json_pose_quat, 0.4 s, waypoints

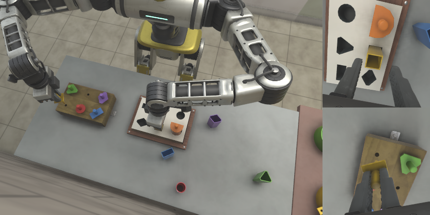R 398 -319 143, 0 0 -100, -90 -43 0, 12. L 393 78 136, 0 0 -100, 100 -6 0, 42. Base. Camera 635 169 895, -35 -12 -93, -25 97 -3
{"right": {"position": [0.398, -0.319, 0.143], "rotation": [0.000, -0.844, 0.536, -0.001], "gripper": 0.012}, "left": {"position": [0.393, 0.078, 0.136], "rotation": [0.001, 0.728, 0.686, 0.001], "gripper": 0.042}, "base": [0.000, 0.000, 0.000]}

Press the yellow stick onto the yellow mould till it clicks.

{"right": {"position": [0.396, -0.242, 0.174], "rotation": [0.001, -0.814, 0.581, -0.003], "gripper": 0.007}, "left": {"position": [0.414, 0.161, 0.146], "rotation": [-0.002, 0.796, 0.605, -0.002], "gripper": 0.048}}
